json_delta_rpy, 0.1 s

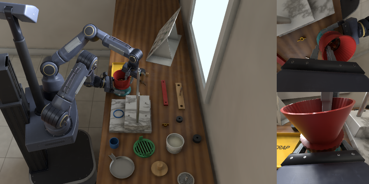R 493 86 34, 93 -14 -34, -14 -99 0, 99. L 529 54 114, -15 13 -98, -74 65 20, 26. Base. Camera 201 -1245 1396, 20 66 -72, 96 -26 3

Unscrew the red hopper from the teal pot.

{"right": {"grip": 0.77}, "left": {"position": {"x": -8.2, "y": -4.9, "z": 0.1}, "rotation": {"roll": -0.1, "pitch": 0.1, "yaw": -11.6}}}
